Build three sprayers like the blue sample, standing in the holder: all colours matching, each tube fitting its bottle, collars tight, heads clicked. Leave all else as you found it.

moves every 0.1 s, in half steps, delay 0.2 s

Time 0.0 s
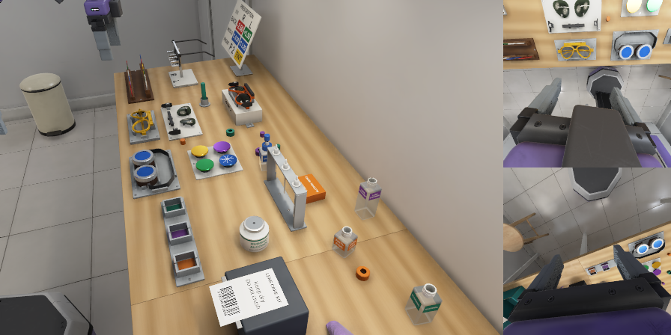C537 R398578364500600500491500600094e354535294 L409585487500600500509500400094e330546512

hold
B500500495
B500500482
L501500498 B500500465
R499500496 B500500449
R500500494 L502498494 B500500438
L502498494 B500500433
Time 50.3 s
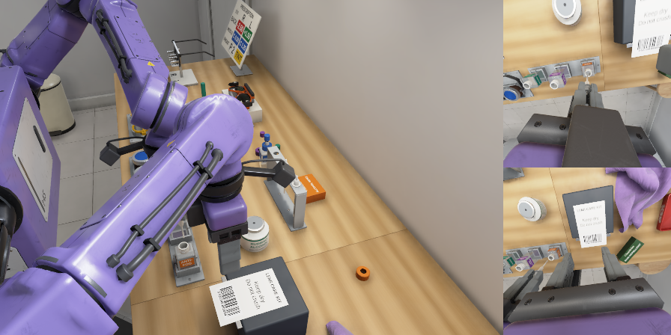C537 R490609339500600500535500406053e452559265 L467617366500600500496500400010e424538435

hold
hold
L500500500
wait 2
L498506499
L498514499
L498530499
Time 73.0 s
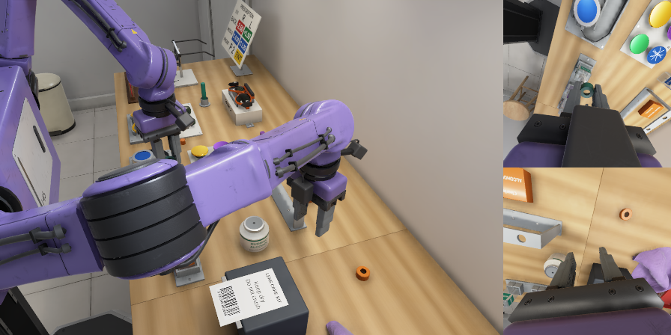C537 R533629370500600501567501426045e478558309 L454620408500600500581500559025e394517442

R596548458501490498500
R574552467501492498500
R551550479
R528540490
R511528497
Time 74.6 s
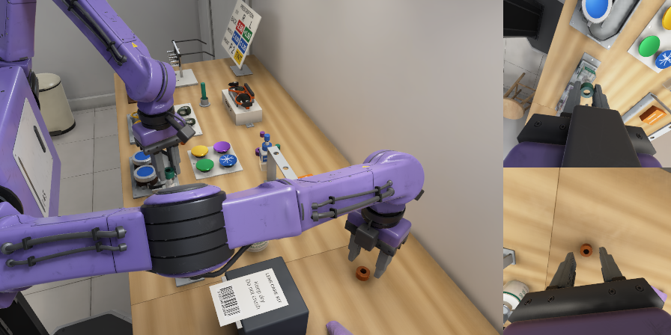C537 R554644361500600500572500430045e483572319 L454626407500600501580500560025e397518438

L500520500
L500516500e504500482
L500512500501504498500e500500481
L500510500501530498500e504502499
L500510500501562498500
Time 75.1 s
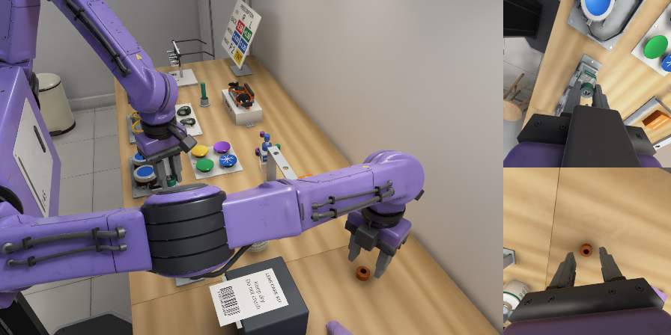C537 R554643361500600500572500430045e483572319 L454630407500600500580500560025e399519435

L499510502500598500500e524514556
L499510504500622500500e533526580
L501512504500636500500e536534590
L501512504500640500500e535542585
L501512504501640498500e535546579
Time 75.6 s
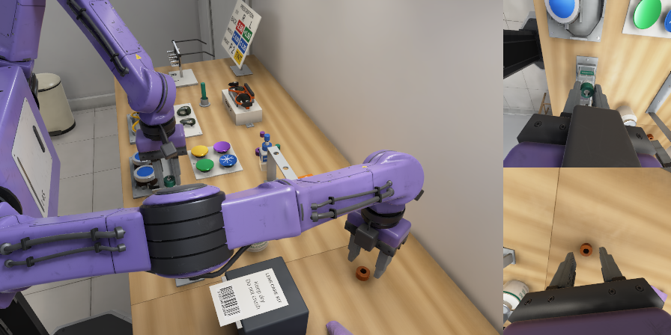C537 R554644360500600501572500430045e483572319 L454630407501600500600499500025e403522448

L501512504501640498500e531544567
L501512504501642498500e529546560
L503512505501642498500e530552558
L503510503501642498500e529560560
L503504503501640498500e526562557
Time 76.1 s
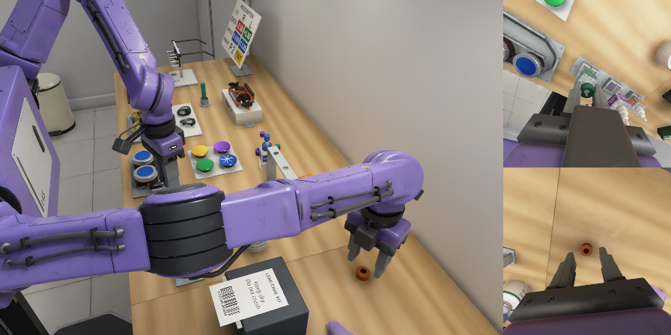C537 R554644360500600501572500430045e483572319 L454631407500600499544499410025e410533464

L501504503501640498500
L501504503500640500500e524562543
L503504503500640500500
L503504503501640498500e522564535
L503504503501640498500
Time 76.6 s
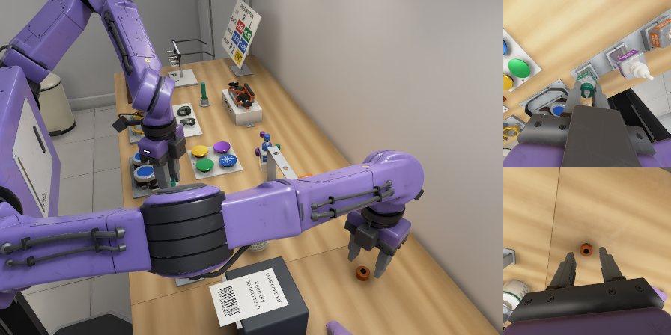C537 R554643360500600501572500430045e483572319 L454631407499600499439499421024e415546475

L503504503501640498500e517562526
L503504503501640498500
L503504503501640498500e514562521
L503504503501640498500
L503504503499640497500e512560516
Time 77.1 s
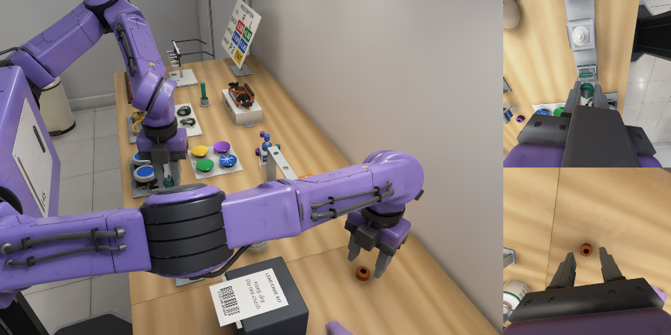C537 R554644361500600501572500430045e483572319 L454631407499600500402499520024e419560481

L503504503499640497500
L503504503499640497500e509564511
L503504503499640497500
L503504503499640497500e506562506
L503504503501640498500
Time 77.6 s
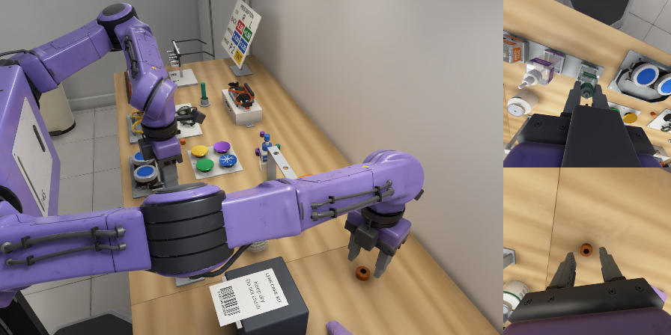C537 R554644361500600501572500430045e483572319 L454631407499600500485500599024e421573484

L503504503501640498500e506562502
L503504503501640498500
L503504503501636498500e503564499
L503504503501620498500
L503504503501598498500e502554492
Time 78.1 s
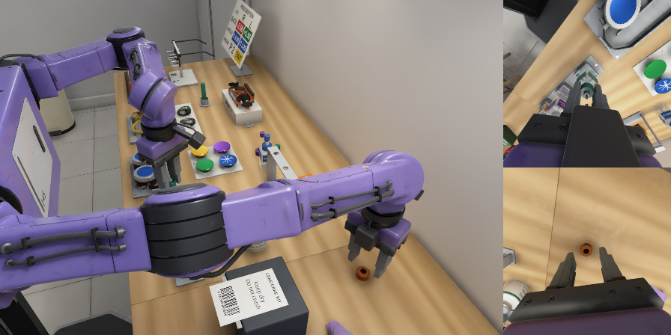C537 R554643360500600501572500430045e483572319 L454631407500600500582500557024e422586484

L503504503501560498500
hold
hold
hold
L503502503503500499516
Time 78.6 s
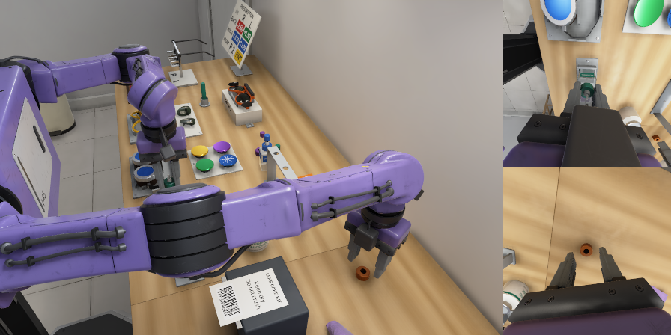C537 R554643361500600500572500430045e483572319 L454632407500600499599500516024e422592483

L503500503502496501500
L501498503500470500500
L500498500500440500500
L498498499500404500500e499464504
L500498500500380500500
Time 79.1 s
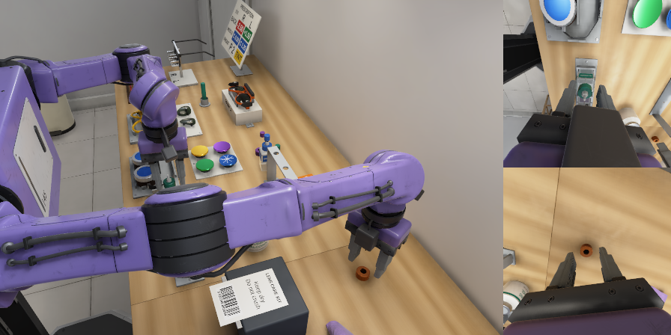C537 R554644361500600500572500430045e483572319 L455632407500600500596500526040e422590484

L502498501500366500500e497452503
L502498501500364500500
R500500500 L500500500500362500500
L498500499500362500500e495448496
L498500499500362500500
